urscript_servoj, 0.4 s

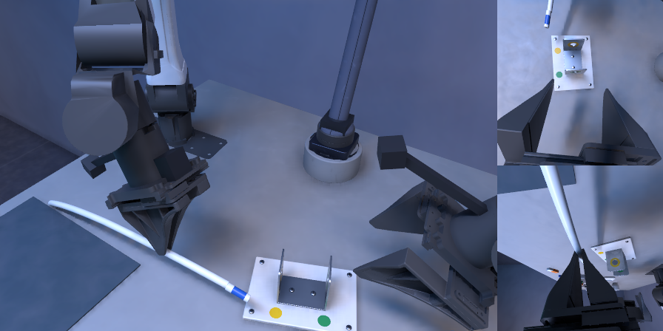R joints 31 4 112 41 69 -54, 351 -94 78, 13 49 -86, -99 4 -12, 7. L joints 9 -19 134 56 55 107, 260 137 117, 3 -58 -81, -100 -9 3, 75. Camera 616 181 490, -68 -39 -62, -50 87 0
servoj([0.5387, 0.0681, 1.9560, 0.7223, 1.2081, -0.9468]) # right
rq_move(230) # right
servoj([0.1495, -0.3279, 2.3445, 0.9808, 0.9637, 1.8643]) # left
rq_move(0) # left

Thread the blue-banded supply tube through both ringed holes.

servoj([0.4592, 0.1618, 1.8970, 0.8835, 1.0577, -1.4829]) # right
rq_move(255) # right
